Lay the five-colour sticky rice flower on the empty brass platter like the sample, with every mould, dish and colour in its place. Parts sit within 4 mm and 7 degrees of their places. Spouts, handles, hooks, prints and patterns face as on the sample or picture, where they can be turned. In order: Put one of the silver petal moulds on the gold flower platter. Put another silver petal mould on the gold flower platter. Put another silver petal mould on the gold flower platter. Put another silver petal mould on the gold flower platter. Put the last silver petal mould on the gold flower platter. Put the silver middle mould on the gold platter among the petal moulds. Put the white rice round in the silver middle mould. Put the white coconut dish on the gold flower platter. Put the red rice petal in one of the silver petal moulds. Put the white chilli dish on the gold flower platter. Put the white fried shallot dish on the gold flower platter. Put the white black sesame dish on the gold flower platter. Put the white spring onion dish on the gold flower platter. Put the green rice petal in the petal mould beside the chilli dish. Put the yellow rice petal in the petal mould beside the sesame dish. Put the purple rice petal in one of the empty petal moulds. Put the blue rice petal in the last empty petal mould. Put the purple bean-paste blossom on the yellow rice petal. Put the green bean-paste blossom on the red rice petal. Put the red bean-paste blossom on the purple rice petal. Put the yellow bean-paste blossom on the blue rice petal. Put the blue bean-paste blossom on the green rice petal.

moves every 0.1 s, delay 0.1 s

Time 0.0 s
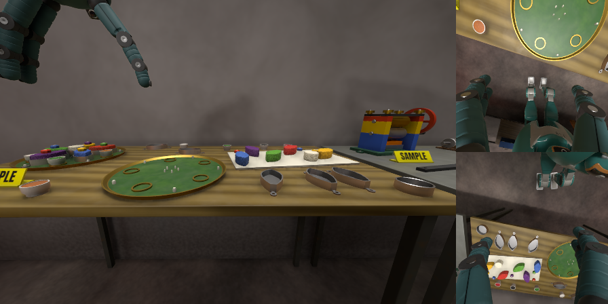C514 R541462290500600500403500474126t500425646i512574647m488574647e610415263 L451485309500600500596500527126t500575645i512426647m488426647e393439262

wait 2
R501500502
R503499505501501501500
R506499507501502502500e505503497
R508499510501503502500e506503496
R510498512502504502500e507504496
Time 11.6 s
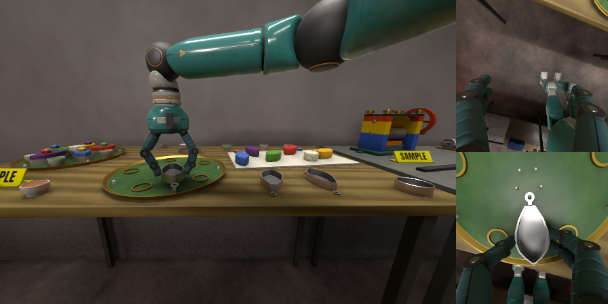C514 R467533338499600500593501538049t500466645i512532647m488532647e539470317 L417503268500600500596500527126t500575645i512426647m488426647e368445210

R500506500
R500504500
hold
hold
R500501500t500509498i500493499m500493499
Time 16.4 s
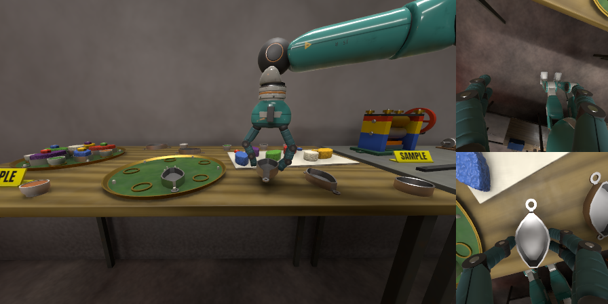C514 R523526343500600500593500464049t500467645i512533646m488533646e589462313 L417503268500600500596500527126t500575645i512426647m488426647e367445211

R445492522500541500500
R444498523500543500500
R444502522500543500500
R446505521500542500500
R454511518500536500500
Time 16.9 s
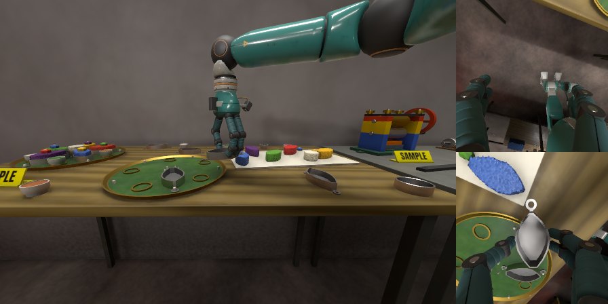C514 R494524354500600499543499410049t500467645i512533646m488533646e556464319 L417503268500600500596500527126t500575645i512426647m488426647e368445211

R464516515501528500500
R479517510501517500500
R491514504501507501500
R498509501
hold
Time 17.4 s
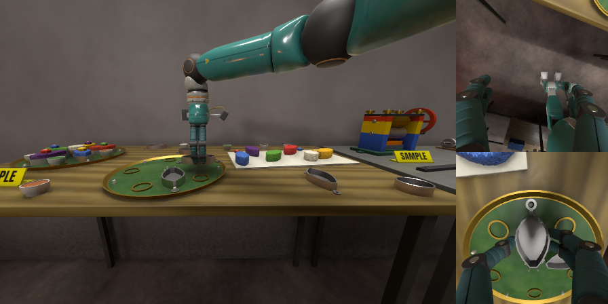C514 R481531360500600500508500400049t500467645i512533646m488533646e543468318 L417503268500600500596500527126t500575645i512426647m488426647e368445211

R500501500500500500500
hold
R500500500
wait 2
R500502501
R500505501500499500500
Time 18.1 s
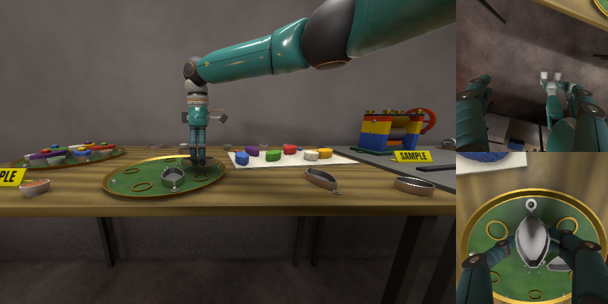C514 R481531360500600500508500400049t500467645i512533646m488533646e542469318 L417503268500600500596500527126t500575645i512426647m488426647e368445211

R500508500
R500508500
R500507500
R500505501
hold
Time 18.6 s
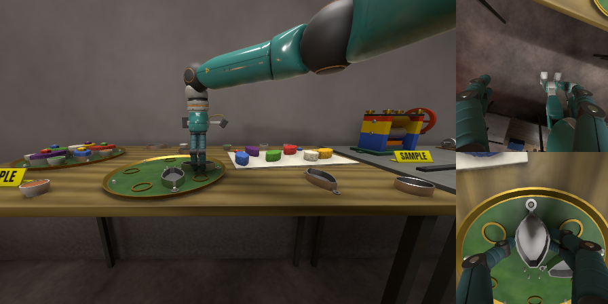C514 R481535360500600500509500400049t500467645i512533646m488533646e542471318 L417503268500600500596500527126t500575645i512426647m488426647e368445211

R500501500
hold
hold
R500501500t500509498i500493499m500493499
Rt500503500i500498500m500498500
Rt500499500i500501500m500501500
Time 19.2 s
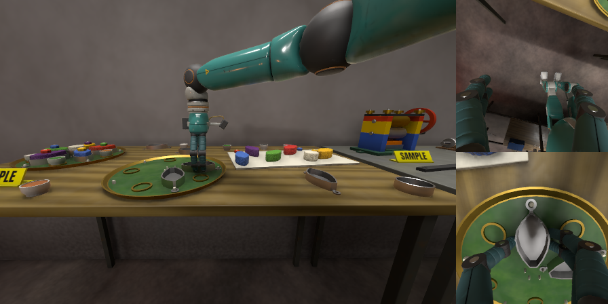C514 R481536360500600500509500400049t500467645i512533646m488533646e542471318 L417503268500600500596500527126t500575645i512426647m488426647e368445211

Rt500498500i500502500m500502500
R500500500t500497500i500503500m500503500
R500497500t500496500i500504500m500504500
R500493500t500489500i500510500m500510500
R500487500
R500478500
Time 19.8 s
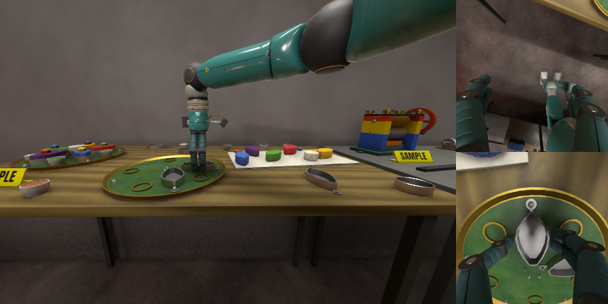C514 R481533360500600500509500400068t500456645i512542647m488542647e542469318 L417503268500600500596500527126t500575645i512426647m488426647e368445210

R500469500t500497500
R501465499
R500466499i500501500m500501500
R500475500
R500484500
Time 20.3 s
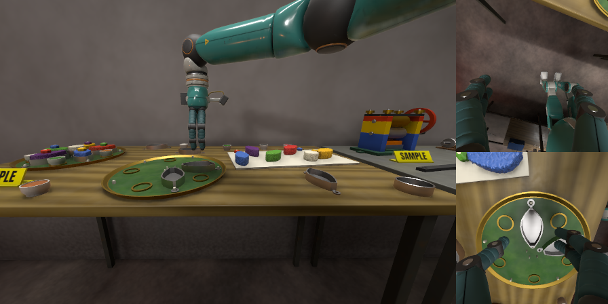C514 R481517360500600500509500400074t500454645i512545647m488545647e542461317 L417503268500600501596500527126t500575645i512426647m488426647e368445211

R500493500
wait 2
R500500500
hold
R500500500 B501501499
B502503496
B505507492
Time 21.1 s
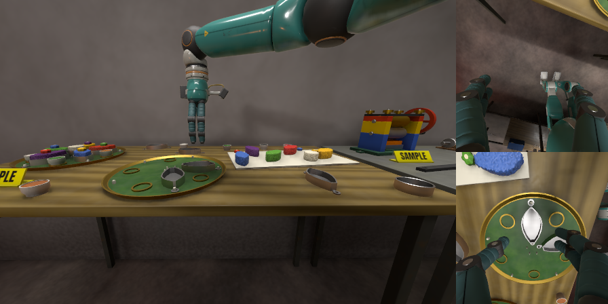C514 R481515360500600500509500400074t500454645i512545647m488545647e542460317 L417503268500600501596500527126t500575645i512426647m488426647e367445211

B508511488
B510515484
B512518480
B515521477
B518524473
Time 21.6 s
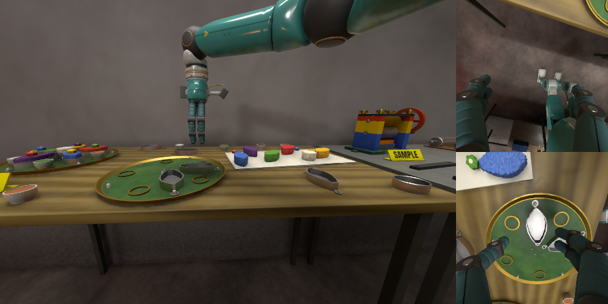C512 R479512363500600500507500400074t500454645i512545647m488545647e539457319 L413500272500600501597500525126t500575645i512426647m488426647e361442218

B520526470
B521529467
B523531465
B525533462
B526535460
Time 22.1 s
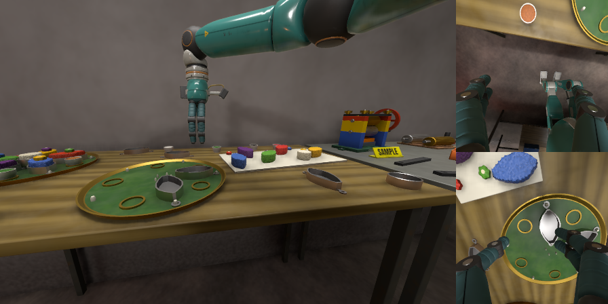C514 R482515364500600500506500400074t500454645i512545647m488545647e542460320 L416503273500600501597500524126t500575645i512426647m488426647e363445221

B527537459
B528537458
B528538457
B528538456
B529538456
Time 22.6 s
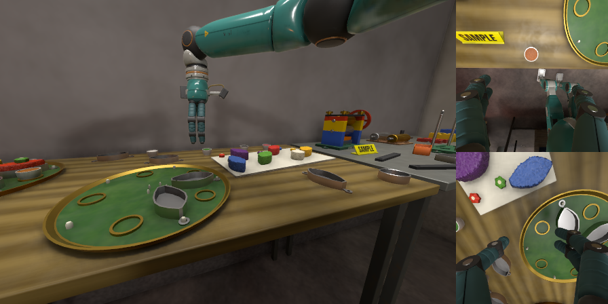C513 R480516364500600500506500400074t500454645i512545647m488545647e539462320 L413504274500600500597500524126t500575645i512426647m488426647e359446222

B529537457
B528537458
B526536459
B525535461
B524533463
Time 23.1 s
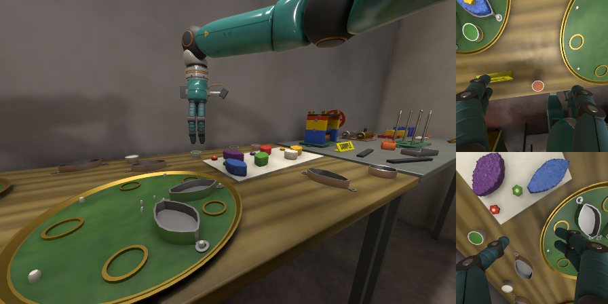C514 R479516364500600500506500400074t500454645i512545647m488545647e539462319 L412504273500600500597500524126t500575645i512426647m488426647e359446220

B523530465
B521528468
B519526471
B517523474
B514520477
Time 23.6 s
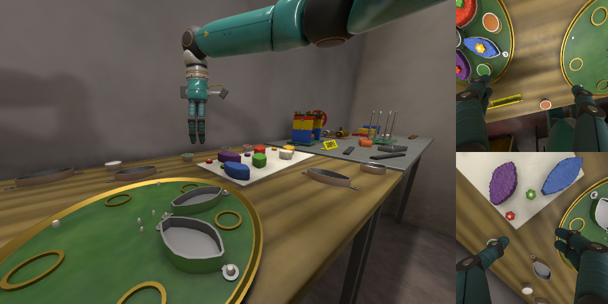C513 R481515363500600500507500400074t500454645i512545647m488545647e541460319 L415503272500600500597500525126t500575645i512426647m488426647e363445218

B512517481
B509513485
B507509489
B504506493
hold
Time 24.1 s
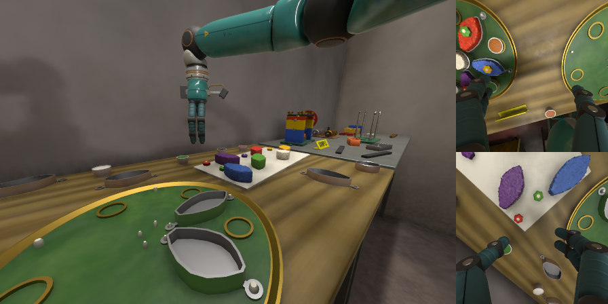C513 R480518363500600500508500400074t500454645i512545647m488545647e541463319 L415506271500600500597500526126t500575645i512426647m488426647e365448214

hold
hold
hold
hold
hold
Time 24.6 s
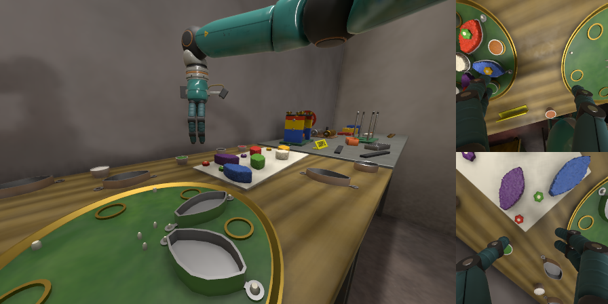C513 R479518362500600500509500400074t500454645i512545647m488545647e541463319 L415506270500600500596500527126t500575645i512426647m488426647e366448213

hold
R506500499500496500500
R514501498500490500500
R526503496500481500500
R537504493500472500500
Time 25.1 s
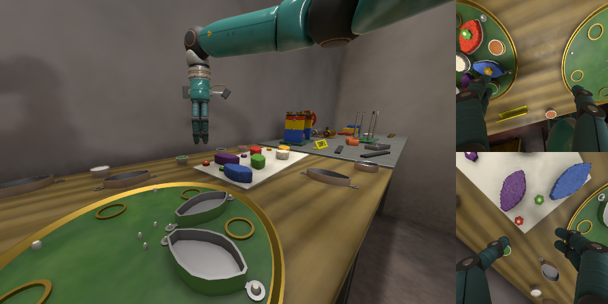C513 R484518361500600500519500402074t500454645i512545647m488545647e548463320 L415506270500600500596500527126t500575645i512426647m488426647e366448213

R549505491500464500500
R556506490500459500500
R559507490500457500500
R559507490500456500500
R559506490500455500500
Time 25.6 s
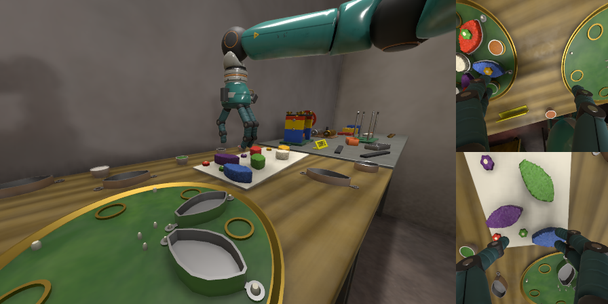C513 R511521356500600500578500438074t500454645i512545647m488545647e579465318 L415506270500600501596500527126t500575645i512426647m488426647e366448213

R559506489500455500500
R559507489500455500500
R559507490500455500500e545493474
R559508490500456499500
R557509489500457499500
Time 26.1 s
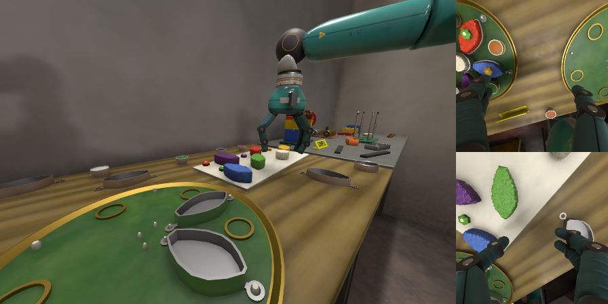C513 R543525350500600500599500516074t500454645i512545647m488545647e606463304 L415506270500600500596500527126t500575645i512426647m488426647e366448213

R549511491500462500500
R540514493500469500500
R525514496500480500500
R512512498500490500500
R503508500
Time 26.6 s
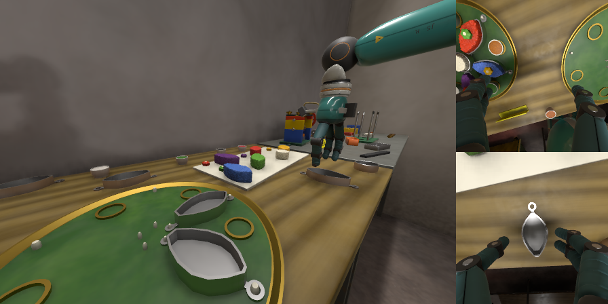C513 R564531346499600500576500565074t500454645i512545647m488545647e617461294 L415505270500600501596500527126t500575645i512426647m488426647e366448213

R501504500500499499500
hold
hold
hold
R500504500t500505500i500495500m500495500
R501508500
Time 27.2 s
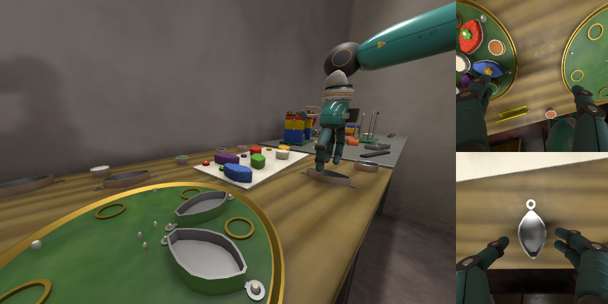C513 R565533346500600500575500566074t500454645i512545647m488545647e617462294 L415505270500600500596500527126t500575645i512426647m488426647e366448213

R501512500t500505500i500495500m500495500
R500513500t500505500i500495500m500495500
R500511500t500505500i500495500m500495500
R500507500t500505500i500495500m500495500
R500504500t500505500i500495500m500495500
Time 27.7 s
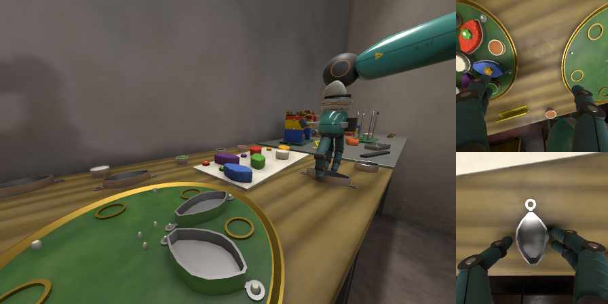C513 R565538346500600500575500566059t500461646i512537647m488537647e616464294 L415505270500600500596500527126t500575645i512426647m488426647e366448213

R500502500t500505500i500495500m500495500
Rt500505500i500495500m500495500
Rt500501500i500495500m500495500
R500499500t500503500i500498500m500498500
R500496500t500507498i500496499m500496499
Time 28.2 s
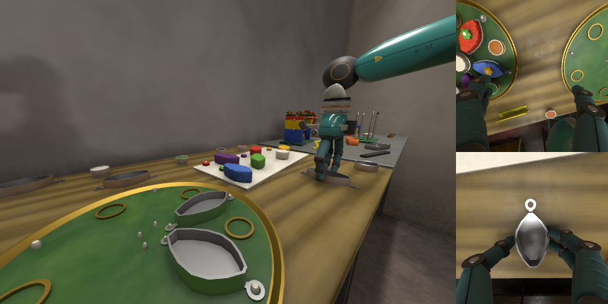C513 R565539346500600500575500566051t500464646i512533647m488533647e616464294 L415505270500600500596500527126t500575645i512426647m488426647e366448213

R499491500t500512497i500493498m500493498
R496484499t500512497i500492498m500492498
R486476495500501500500t500512498i500491499m500491499
R473471491500502500500
R456477486500503500500e483496517
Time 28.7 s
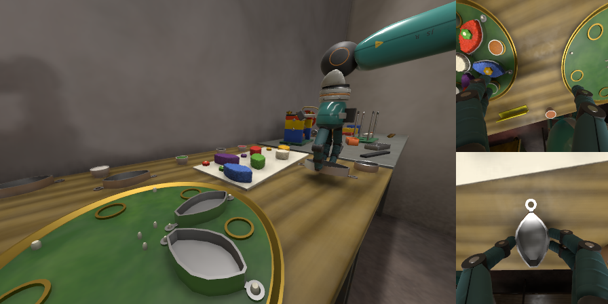C513 R559529344500600500576500565049t500467645i512533647m488533647e615462295 L415505270500600500596500527126t500575645i512426647m488426647e366448213

R444487482500505500500i500491498m500491498e474499524
R438494480499505500500e468505528
R438498480499505500500
R438500480500505500500
R437500480500505501500
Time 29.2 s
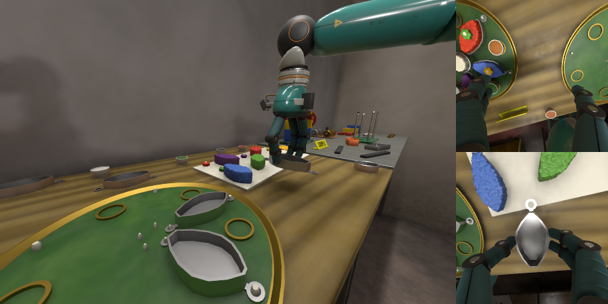C513 R527526334500600500581500558049t500467645i512532646m488533647e597465310 L415506270500600500596500526126t500575645i512426647m488426647e366448213

R437500480500506501500
R437500480500506500500
R438500480500505500500e442502517
R438500480500505501500
R438501480500505501500
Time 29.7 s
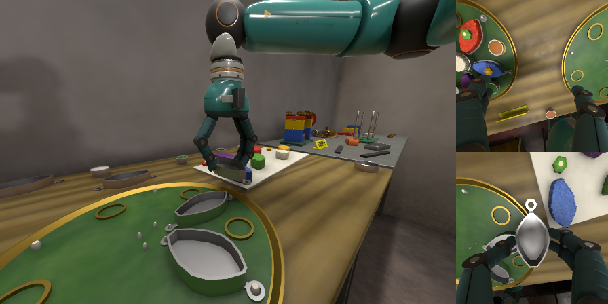C513 R493526323500600500587500550049t500467645i512532646m488533647e567468320 L415506270500600500596500526126t500575645i512426647m488426647e366448213

R439503480500505500500
R446509483500505500500
R455515486500504501500
R473517491
R488515496500501501500
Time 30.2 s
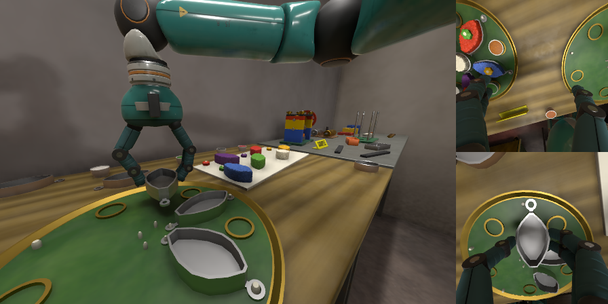C513 R467531315500600500590500543049t500467645i512532646m488533646e542471320 L415505270500600500596500527126t500575645i512426647m488426647e366448213

R497510499
hold
hold
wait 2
R500502499500499500500
R500505498
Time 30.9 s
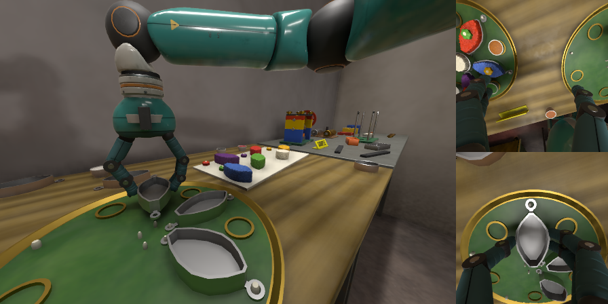C513 R466534315500600500590500543049t500467645i512532646m488533646e541473320 L415505270500600500596500527126t500575645i512426647m488426647e366448213

R500508498
R500508500
R500507500
R500505500
hold
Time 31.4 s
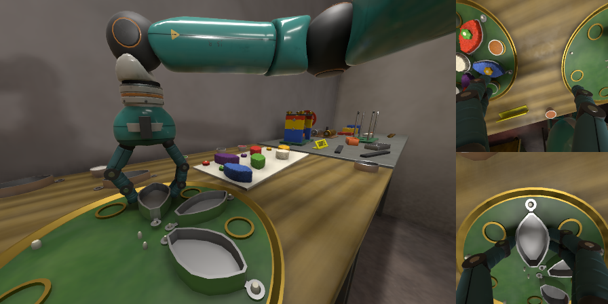C513 R466538315500600500590500544049t500466645i512532646m488533646e541475319 L415505270500600500596500527126t500575645i512426647m488426647e366448213

R500501500
hold
hold
Rt500509498i500494499m500493499 Lt500496500i500504500m500504500
R500501500t500503500i500498500m500498500 Lt500488500i500512500m500512500
Rt500499500i500501500m500501500 Lt500488500i500512500m500512500
